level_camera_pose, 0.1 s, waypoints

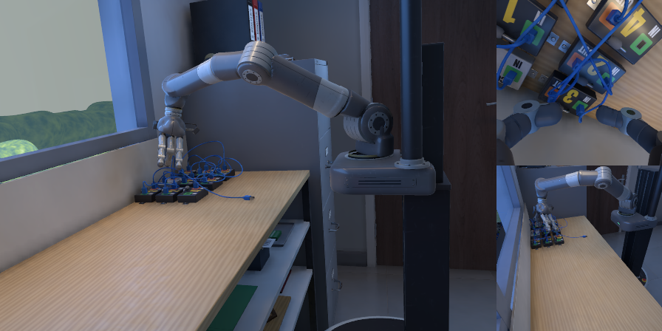R -319 258 1463, -23 97 -13, 27 -6 -96, 38, tips 0 -32 158, 30 121 161, 0 30 160, -30 124 157. Base. Camera 378, -2 19 98, 100 9 0
R420565616477597487527494404038t500500500i500500500m500500500r500500500 B500500500

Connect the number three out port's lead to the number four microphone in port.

R430565611483596479559493420037i500504496
